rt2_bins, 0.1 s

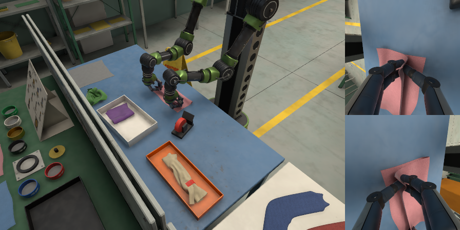R 557 -90 29, -50 3 -87, -87 5 50, 0, tips 0 -5 146, 12 4 147, -12 6 147. L 548 117 28, -50 -3 -86, 86 4 -50, 0, tips 0 7 146, 12 -4 147, -12 -4 147. Base. Camera 1140 888 944, -40 -57 -72, -80 60 -3

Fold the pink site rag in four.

0 130 128 128 128 128 128 255 128 128 128 128 128 128 128 128 128 129 128 128 128 128 128 255 128 128 128 128 128 128 128 128 128 128 128 128
